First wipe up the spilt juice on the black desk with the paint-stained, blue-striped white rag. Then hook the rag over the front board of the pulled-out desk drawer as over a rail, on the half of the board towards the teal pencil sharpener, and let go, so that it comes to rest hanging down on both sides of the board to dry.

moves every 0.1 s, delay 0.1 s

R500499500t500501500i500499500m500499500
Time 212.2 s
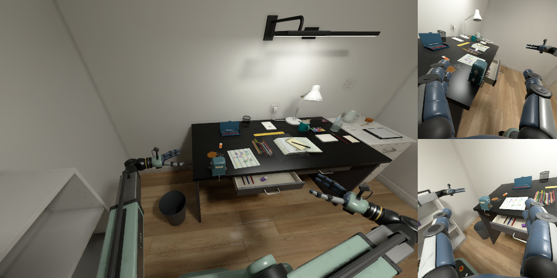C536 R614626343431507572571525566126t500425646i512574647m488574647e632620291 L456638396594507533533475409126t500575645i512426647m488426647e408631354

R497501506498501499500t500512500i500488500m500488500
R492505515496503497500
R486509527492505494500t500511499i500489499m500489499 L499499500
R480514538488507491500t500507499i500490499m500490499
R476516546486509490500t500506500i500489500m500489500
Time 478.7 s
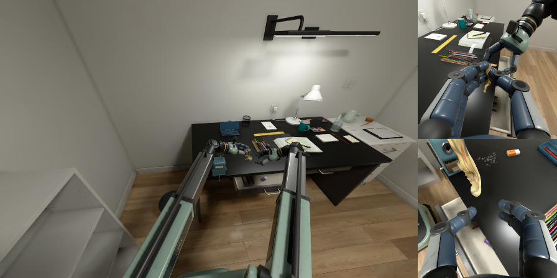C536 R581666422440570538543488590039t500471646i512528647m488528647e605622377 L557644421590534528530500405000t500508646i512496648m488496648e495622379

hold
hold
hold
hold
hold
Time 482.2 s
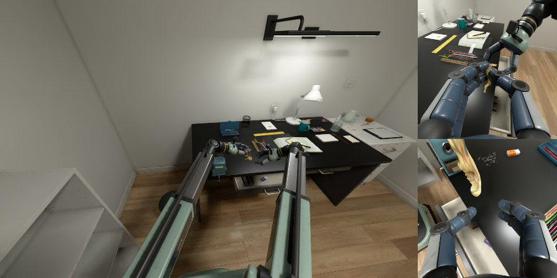C536 R581666422440570538543488590039t500471646i512528647m488528647e605622377 L557644421590534528530500405000t500508646i512496648m488496648e495622379

R522499491500498499500t500489500i500510500m500510500 L502499496496494502500
R536498486501496498500 L504499493493490503500
R544499483501495498500 L505500491491486504500
R548500480501495497500 L506501489489484505500
R548502477501495497500 L505501489489483505500
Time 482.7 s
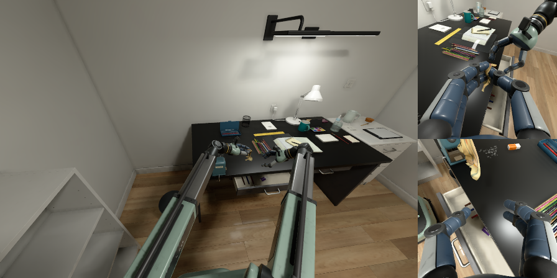C536 R593666417439571536538487591059t500461646i512537647m488537647e614621375 L559644419584540536542493409000t500508646i512496648m488496648e498620374

R544505471500494497500i500501500m500501500 L506500489489483505500
R539508466500493497500 L506500489489482505500
R532512462500493498500 L507500489488482505500
R526514461500493498500 L506501489488482505500
R520513465499494498500 L505501490488482504500
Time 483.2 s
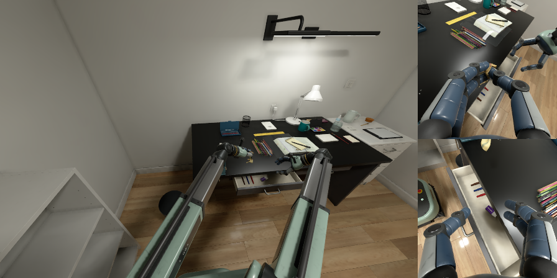C536 R611669404439573531529484594060t500461646i512538647m488538647e630623367 L561645414570553548564483425000t500508646i512496648m488496648e507614363

R514510473499495498500 L506503489489482504500
R508506484 L506504489490481503500
L507506487491481502500
L507507487492480501500
L507508487492480501500
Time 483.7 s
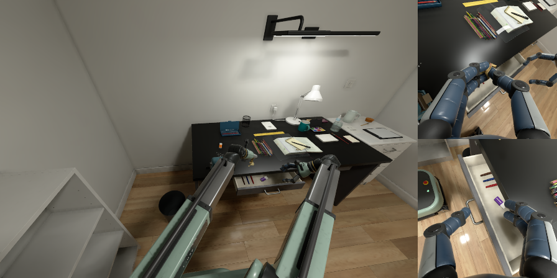C536 R616673395439574527524485596060t500461646i512538647m488538647e636626360 L564648410553564555583476449000t500508646i512496648m488496648e517610355

L507508488493479501500
L507509488493479500500
L507509488493479500500
L507509488492480500500
L507508488492481501500
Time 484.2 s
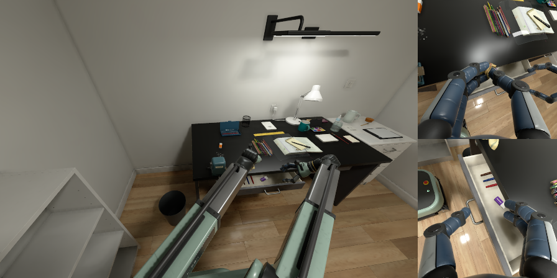C536 R616673395439574527524485596060t500461646i512538647m488538647e636626360 L567652404534571561594473479000t500508646i512496648m488496648e529610348

L506508490493483501500
L504506492495486501500
L503504494496490500500
L501502496498494500500
hold
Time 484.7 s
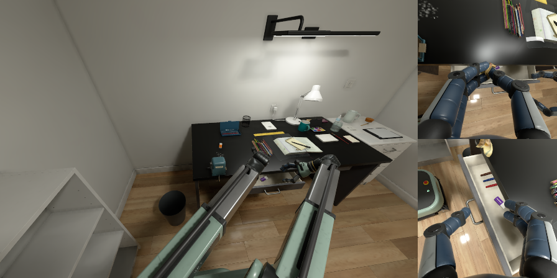C536 R616673395439574527524485596060t500461646i512538647m488538647e636626360 L569655401520577561596473502000t500508646i512496648m488497648e539610345

hold
hold
hold
hold
hold
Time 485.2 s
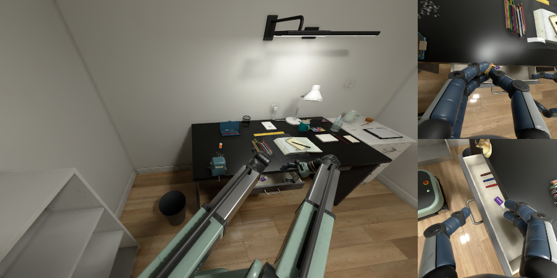C536 R616673395439574527524485596060t500461646i512538647m488538647e636626360 L569656401519577561596473503000t500508646i512496648m488497648e540610345

hold
hold
hold
hold
hold
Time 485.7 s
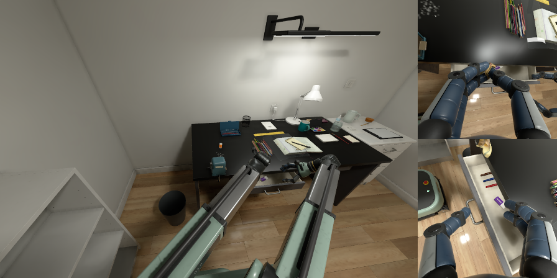C536 R616673395439574527524485596060t500461646i512538647m488538647e636626360 L569656401519577561596473503000t500508646i512496648m488497648e540610345

hold
hold
hold
hold
hold
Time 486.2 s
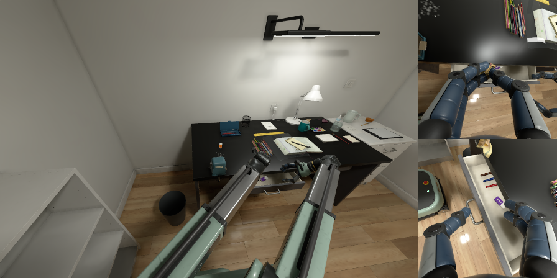C536 R616673395439574527524485596060t500461646i512538647m488538647e636626360 L569656401519577561596473503000t500508646i512496648m488497648e540610345

hold
hold
hold
hold
hold
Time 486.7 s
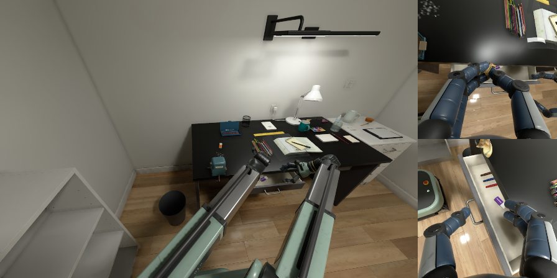C536 R616673395439574527524485596060t500461646i512538647m488538647e636626360 L569656401520577561596473503000t500508646i512496648m488497648e540610345

hold
hold
L499502495499500500500
L498506491
L498511488498500500500
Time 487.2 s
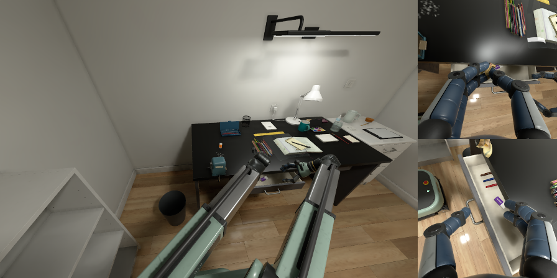C536 R616673395439574527524485596060t500461646i512538647m488538647e636626360 L569656400519577561596473503000t500508646i512496648m488497648e540610344

L498515490
L499519494
L499522497499500499500
L498524499
L498524500499500499500
